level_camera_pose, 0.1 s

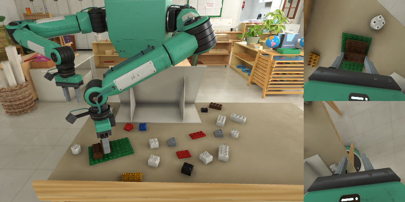R -378 364 751, 0 100 1, -98 0 22, 46. L -178 432 510, 0 100 1, -36 0 93, 62. Base. Camera 1211, -1 45 89, 100 1 0
R406591438500600501402500522046 L456608377500600501464500593062 B500500500

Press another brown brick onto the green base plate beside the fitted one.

L455610377500600500464500593049
